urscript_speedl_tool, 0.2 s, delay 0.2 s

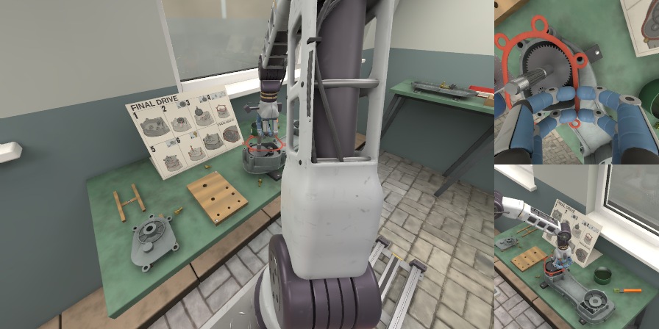R 77 363 612, 0 100 -3, -23 3 97, 1, tips 18 -9 130, 18 8 130, -18 9 130, -18 -8 130. Base. Head -39 40. Camera 490, 0 64 77, 100 0 0

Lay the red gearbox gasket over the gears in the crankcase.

speedl(in_tool([0.000, 0.001, 0.010, 0.00, 0.00, 0.00]), a=5)
rq_move(255)
set_thumb([0.000, 0.000, 0.000])
set_index([0.000, 0.000, 0.000])
set_middle([0.000, 0.000, 0.000])
set_ring([0.000, 0.000, 0.000])
set_base([0.000, 0.000, 0.00])
set_head([0.00, 0.00])
